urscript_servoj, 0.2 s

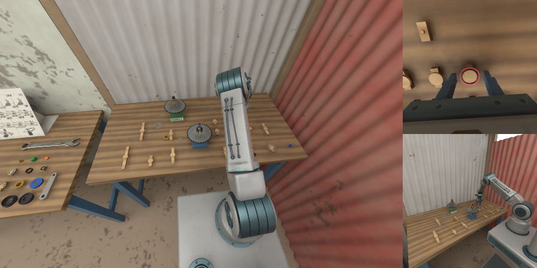R joints -2 58 -29 81 33 50 -38, 642 -166 22, 0 0 -100, 1 -100 0, 54. Torso joints 566. Base. Head -7 52. Camera -2 141 730, 61 -7 -79, -12 -99 0
servoj([-0.0310, 1.0176, -0.5106, 1.4078, 0.5778, 0.8658, -0.6609])
rq_move(129)
set_torso([0.566])
set_base([0.000, 0.000, 0.0000])
set_head([-0.1186, 0.9135])

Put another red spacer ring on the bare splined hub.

servoj([-0.0303, 1.0098, -0.5065, 1.4196, 0.5793, 0.8525, -0.6739])
rq_move(187)
set_base([0.000, 0.000, -0.0002])
